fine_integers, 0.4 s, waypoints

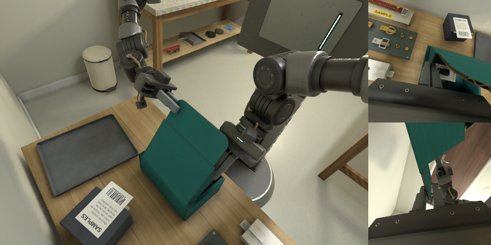R 522 -95 1079, 14 99 0, -81 11 -58, 16. L 553 71 997, 68 -7 -73, -7 -100 3, 2. Base. Camera 815 157 1468, -52 -40 -75, -68 73 8
52204,-9477,107909,-13733,8354,6401,1622,55300,7114,99711,28757,-849,11278,182,0,0,0

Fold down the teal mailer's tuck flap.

52168,-9469,107945,-13847,8416,6310,0,55235,7098,99750,28714,-826,11288,2,0,0,1
